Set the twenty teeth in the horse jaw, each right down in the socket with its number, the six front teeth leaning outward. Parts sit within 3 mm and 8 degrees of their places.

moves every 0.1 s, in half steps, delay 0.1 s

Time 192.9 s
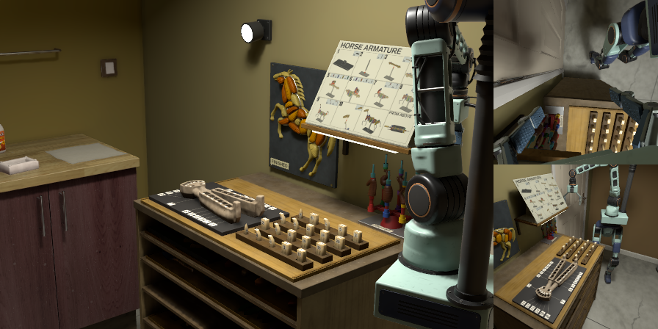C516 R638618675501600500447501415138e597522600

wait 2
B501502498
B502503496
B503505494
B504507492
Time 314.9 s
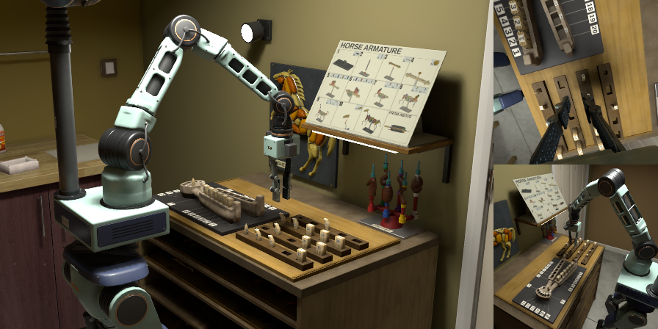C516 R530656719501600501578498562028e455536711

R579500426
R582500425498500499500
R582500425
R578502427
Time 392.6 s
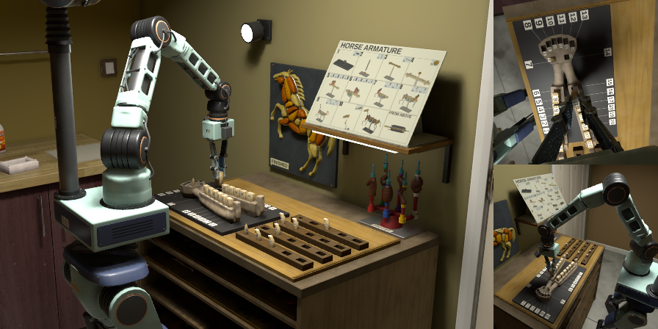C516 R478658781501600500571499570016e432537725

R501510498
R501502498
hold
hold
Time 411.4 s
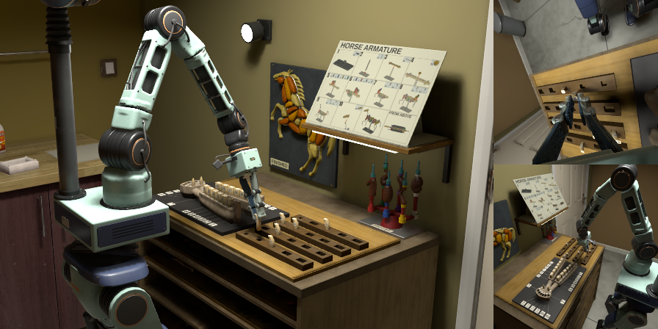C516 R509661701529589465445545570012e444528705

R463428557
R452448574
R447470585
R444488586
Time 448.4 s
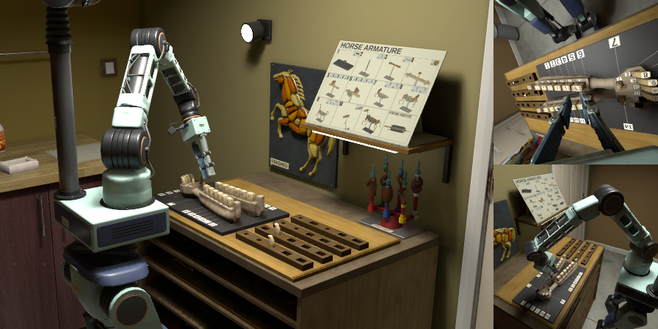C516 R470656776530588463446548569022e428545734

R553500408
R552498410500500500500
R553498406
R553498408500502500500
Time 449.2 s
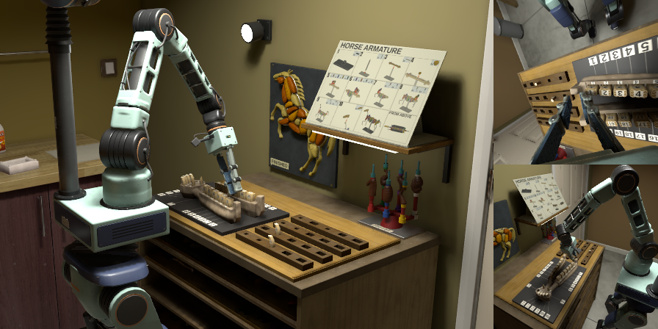C516 R493655735529589464445546570022e435530713

R552500410499500502500
R552500410
R554498409500500500500
R552502410
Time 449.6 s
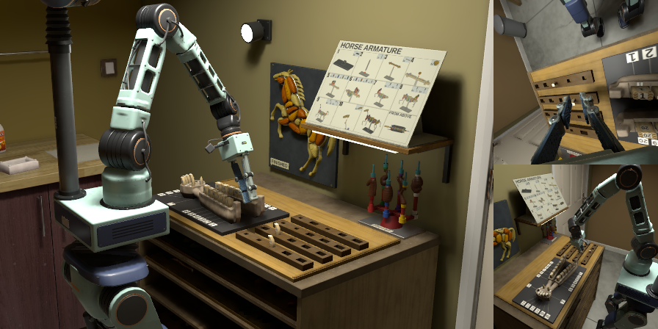C516 R505655714529589464445546570022e439527704

R551510411
R547524418
R539540430500500500500
R526550457
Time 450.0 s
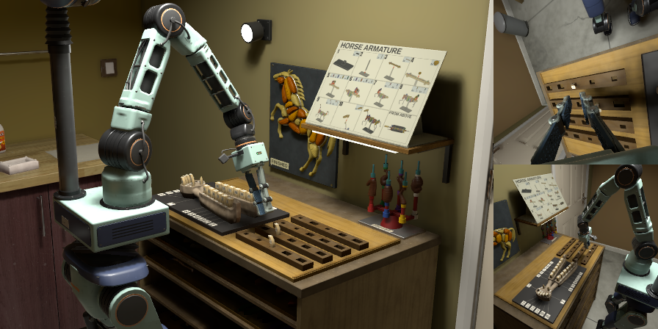C516 R515659695528589465445545570022e444526700

R512550479
R503538495
R500524500
hold
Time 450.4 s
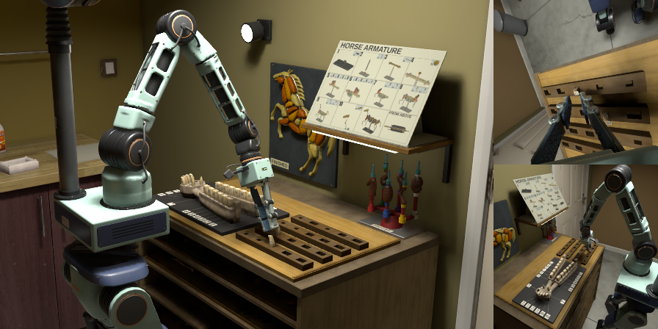C516 R518668690528589465445545570022e452531705

hold
R500500500
hold
R501502498
R504514496
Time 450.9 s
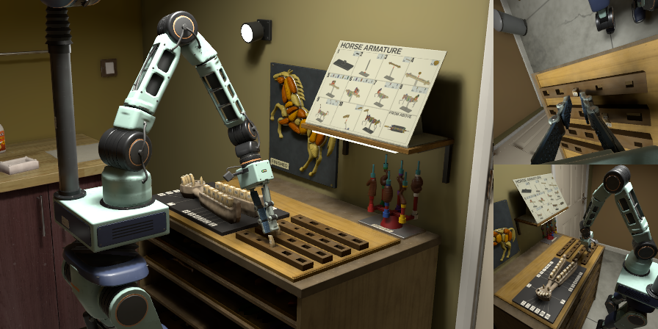C516 R518670691529589465445545570022e452532707

R507526490
R510526489
R507520490
hold
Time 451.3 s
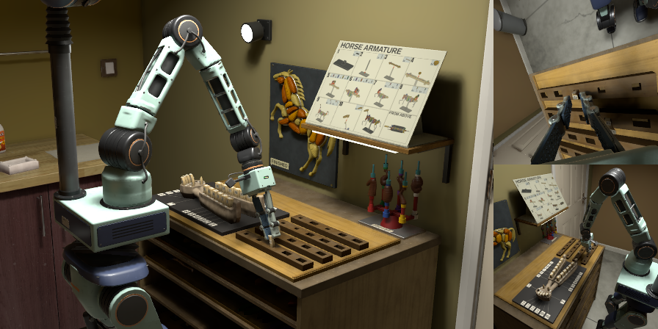C516 R519674689528589465445545570022e455535709

R501502498
R500500500
R500500500500500500478
hold
hold
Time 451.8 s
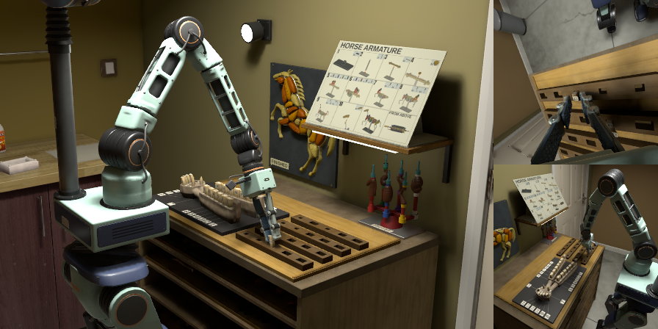C516 R520675688528589465445545570021e456536710

hold
hold
hold
hold
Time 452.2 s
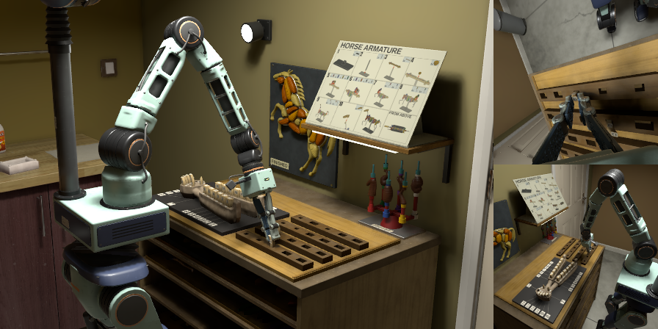C516 R520675688528589465445545570012e456536710

hold
R500486500
R499468502
R496440503
R496416509
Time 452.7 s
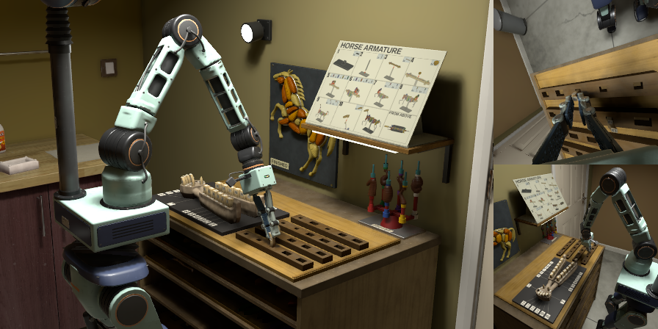C516 R520672688529589465445545570012e455534708

R486406524
R476412544
R464432567
R456452585
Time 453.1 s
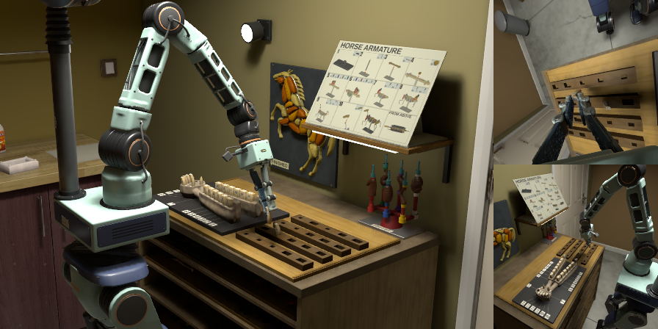C516 R517653694529589465445545570012e443524695

R450474596
R450492596498500499500
R449500598
R449502598
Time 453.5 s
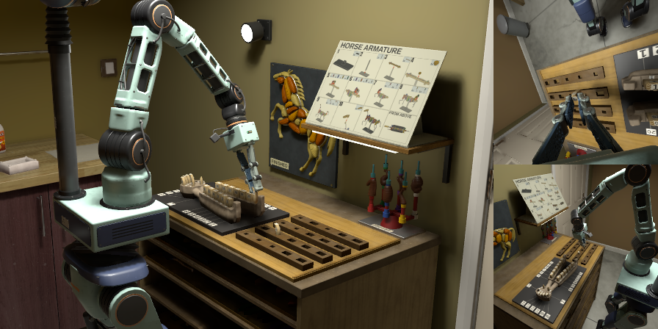C516 R506646714529589464445546570012e437523697

R450502596500500500500
R448502595
R447500599500500500500
R448500597
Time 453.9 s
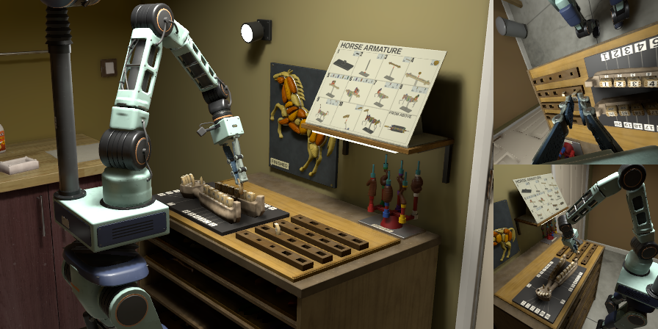C516 R496646732530588463445547569012e435527706

R449502598500500500500
R448502599
R449502598498500499500
R448500597
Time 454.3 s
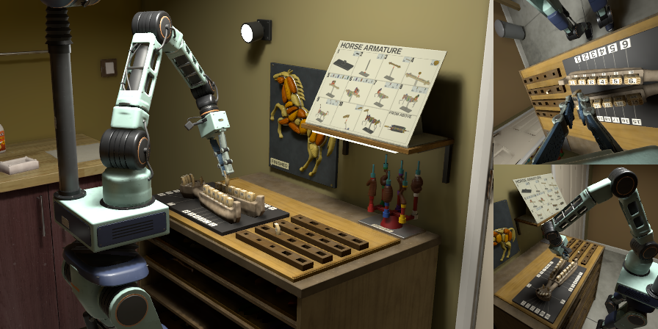C516 R484646757530588463446548569012e433533718

R448500597
R448500597
R450502596
R449502598501500498500
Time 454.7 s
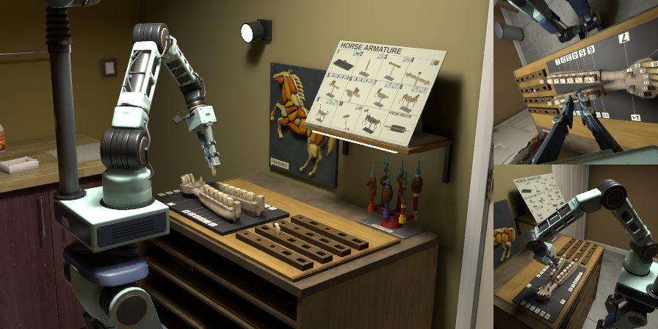C516 R472646778530587462446548569012e431542731

R449506598
R450510596
R456522585500498500500
R463534571
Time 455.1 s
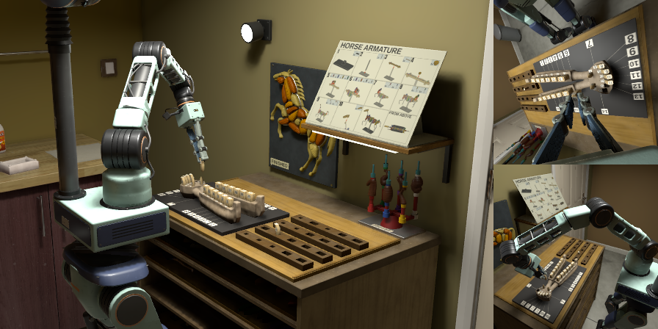C516 R461647800530587461447549569012e427557744

R479546543
R491552518
R500542504
R502524501
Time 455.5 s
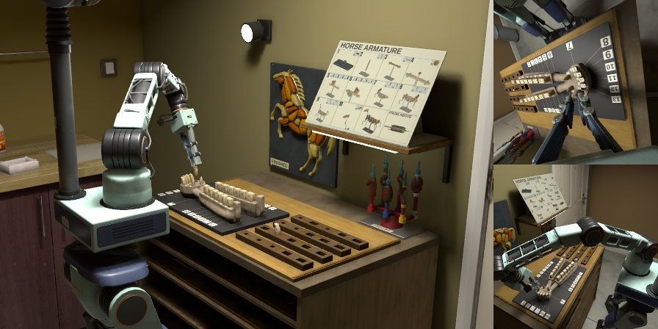C516 R456657810531587461446549568012e425572753

R502512501
hold
hold
hold
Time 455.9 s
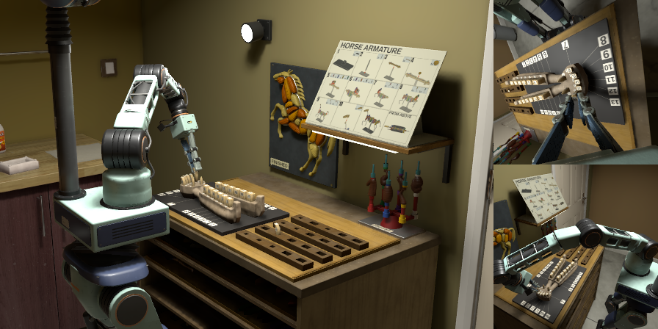C516 R456660810530587462446549568012e425573753

R499504497
R499512497
R500520500
R502524501
R500524500500502500500
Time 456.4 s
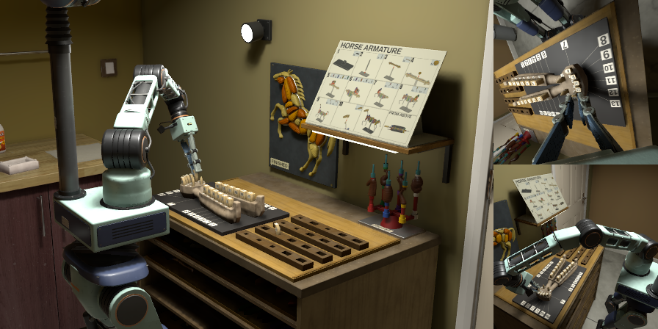C516 R456662810531587462446549568012e425574753

R500518500
R500510500
hold
hold
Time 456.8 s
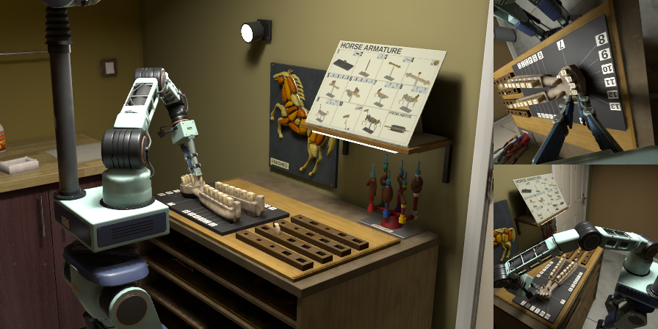C516 R456666810530587461447549569012e426576754

R500502500
hold
hold
hold
R500500500
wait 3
R500500500500500500510
hold
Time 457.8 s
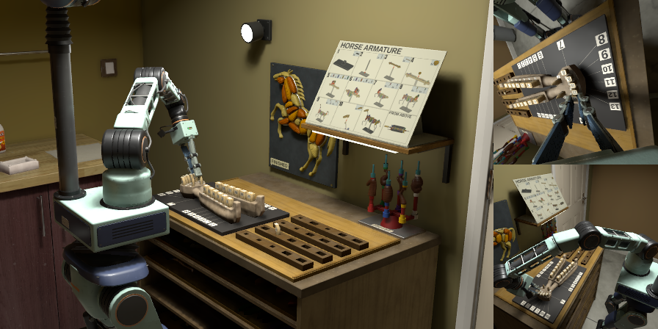C516 R456665810530587461447549569012e426576754

hold
hold
hold
hold
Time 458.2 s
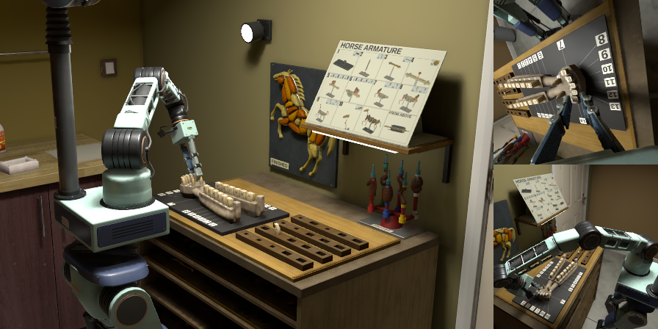C516 R456666810530587461447549569022e426576754

hold
hold
hold
R495492506
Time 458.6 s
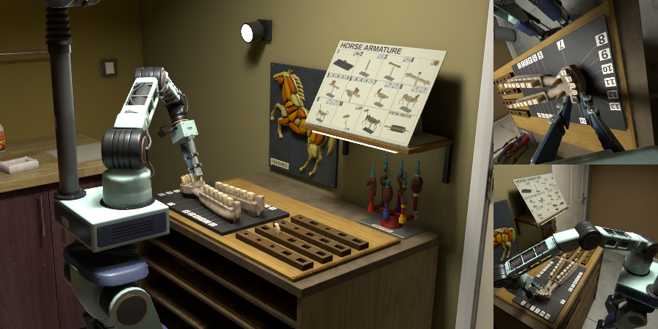C516 R456665810530587461447549569022e426576754

R492480512
R492468507
R499462497
R521468470
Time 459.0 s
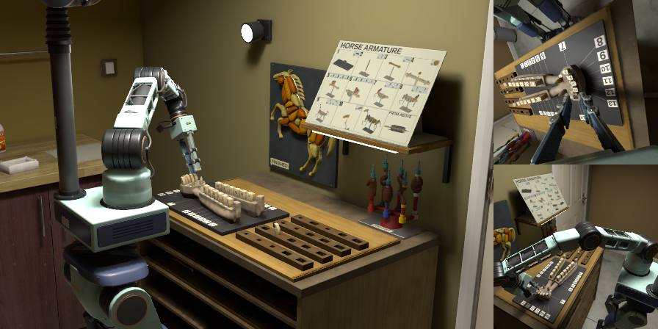C516 R454660811530587461447549569022e425576754

R543476441
R558486419
R563492413502500501500
R565496409
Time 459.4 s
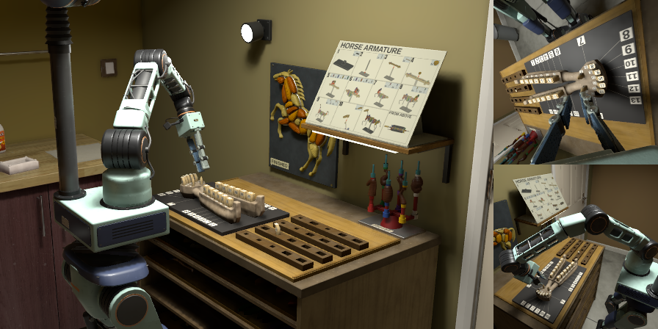C516 R464656798530587462447549569022e428561747

R565498409
R562500410
R564500411499500502500
R566498408
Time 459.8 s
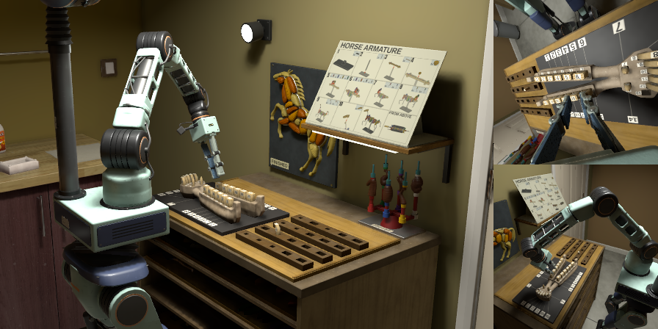C516 R478656778530588463446548569022e433547735

R564498411502500501500
R563498413
R565498409
R565500409
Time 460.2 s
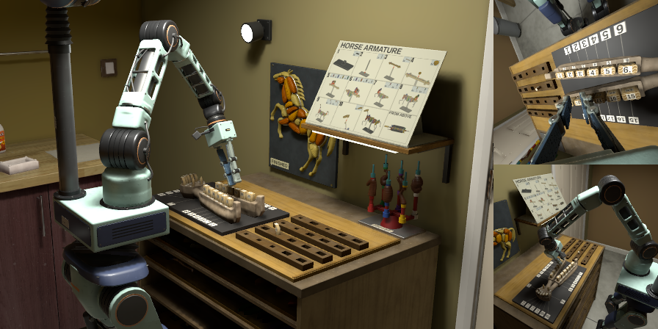C516 R492655758530588464446547570022e438539725

R565500409500500500500
R564498411502500501500
R564498411
R565502409
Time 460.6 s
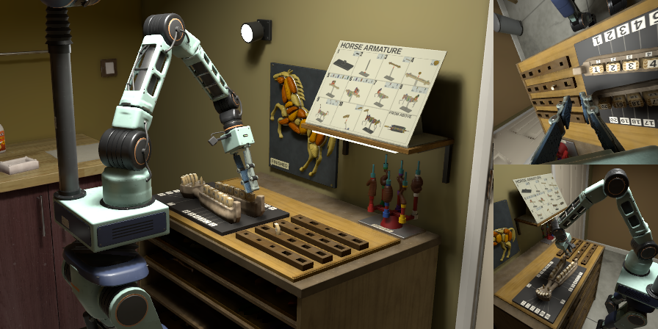C516 R507655738529589465445546570022e442533716

R562508415500500500500
R557522421
R551538429500500500500
R534550454
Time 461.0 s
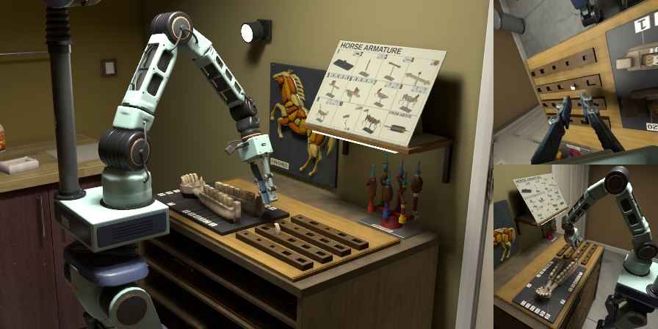C516 R520659719529589465445545570022e448532710

R516554477
R505542494
R500526500
R499510502
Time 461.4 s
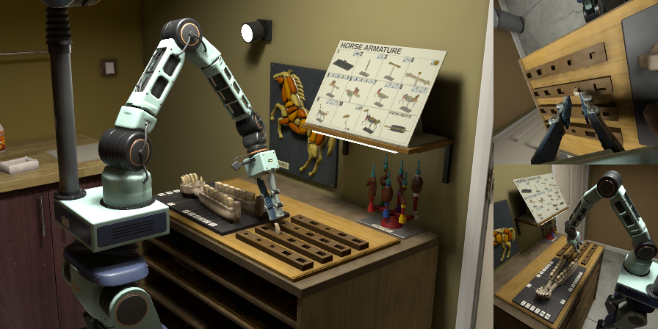C516 R523669714529589465445545570022e454537713

hold
hold
R504514496500508500500
R510528489501514503500
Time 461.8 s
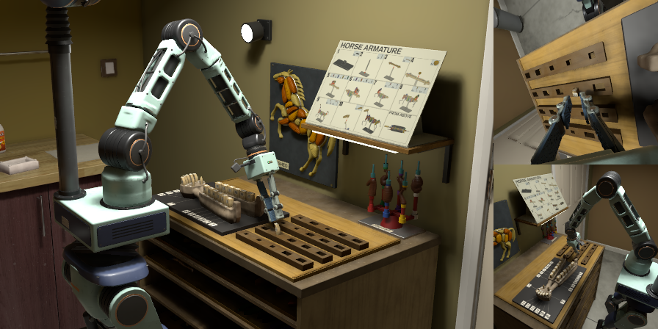C516 R523670714529589465446545571022e455538714

R512528490501514503500
R509520491500512500500
R504512497
R501504498
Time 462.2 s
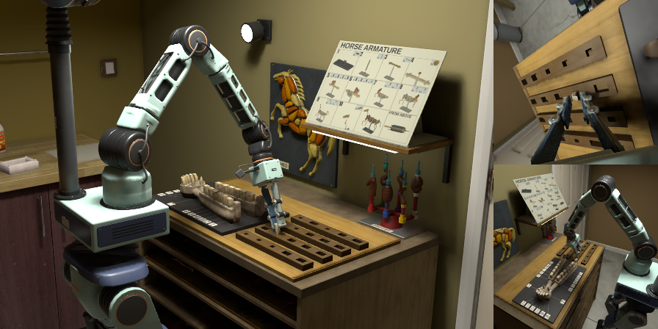C516 R525675712524589462453545576022e460542717

hold
R500498500500500500478
hold
hold
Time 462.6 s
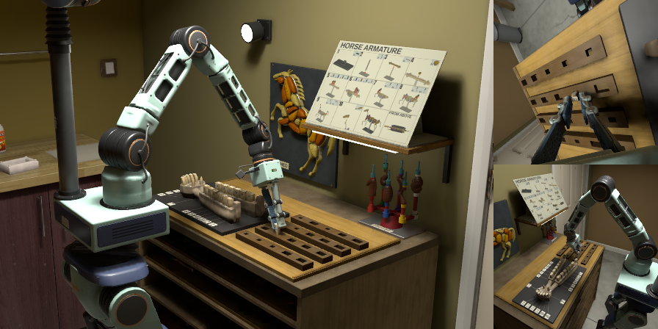C516 R525675712524589462453545576014e460542717

hold
hold
hold
hold
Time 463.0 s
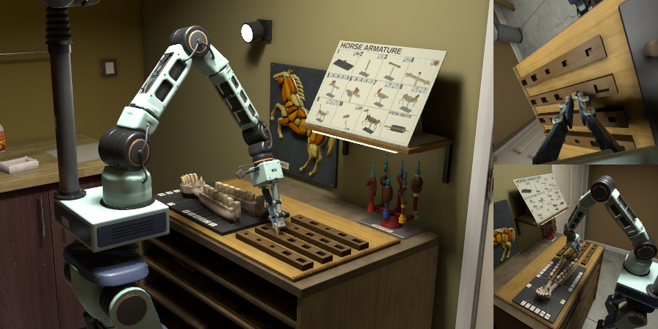C516 R525675712524589462453545576012e460542717

hold
R500488500
R499470502
R496442503
R495422506
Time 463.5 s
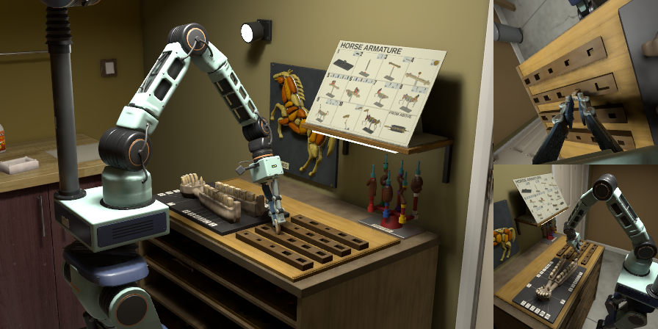C516 R525671712524589462453545576012e459541716

R486410520
R476412535
R463426557500498500500
R451448572
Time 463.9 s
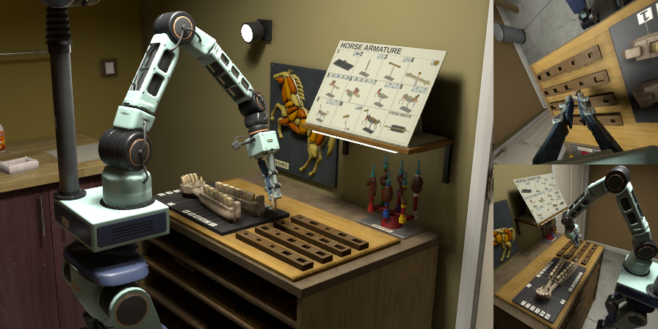C516 R521652718525589463453545576012e450532708

R445472580497498501500
R443486588497496501500
R440498589
R440500589500498500500
